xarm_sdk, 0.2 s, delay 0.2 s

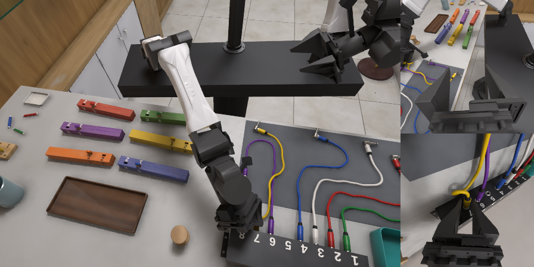R 618 32 38, 61 41 -68, 15 78 60, 24. L 236 152 227, 12 -86 -50, -99 -15 3, 75. Camera 740 -67 641, -54 -7 -84, -4 100 -6
right.set_servo_cartesian([617.5, 32.5, 38.1, 138.7, 24.4, 149.1])
right.set_gripper_position(278)
left.set_servo_cartesian([236.2, 151.7, 226.7, 176.9, -59.7, -78.6])
left.set_gripper_position(850)

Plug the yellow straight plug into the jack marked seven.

right.set_servo_cartesian([612.9, 29.8, 50.7, 137.7, 24.9, 148.6])
left.set_servo_cartesian([236.3, 151.6, 226.6, 176.9, -59.7, -78.6])
